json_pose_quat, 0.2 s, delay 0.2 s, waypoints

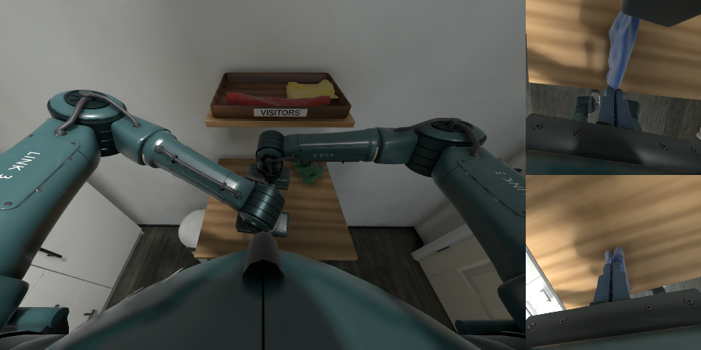R 437 -14 143, 13 2 -99, -12 -99 -3, 2. L 313 0 144, 24 -1 -97, -12 -99 -2, 2. Base. Head 0 48. Camera 108 0 597, 67 0 -74, 0 -100 0
{"right": {"position": [0.437, -0.014, 0.143], "rotation": [0.012, -0.996, 0.063, -0.063], "gripper": 0.002}, "left": {"position": [0.313, 0.000, 0.144], "rotation": [0.005, -0.991, 0.060, -0.123], "gripper": 0.002}, "base": [0.000, 0.000, 0.000], "head": [0.001, 0.838]}

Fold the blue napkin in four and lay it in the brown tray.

{"right": {"position": [0.433, -0.018, 0.155], "rotation": [0.013, -0.994, 0.088, -0.070], "gripper": 0.003}, "left": {"position": [0.310, 0.002, 0.156], "rotation": [0.007, -0.988, 0.084, -0.131], "gripper": 0.003}, "base": [0.000, 0.000, -0.001], "head": [0.003, 0.836]}
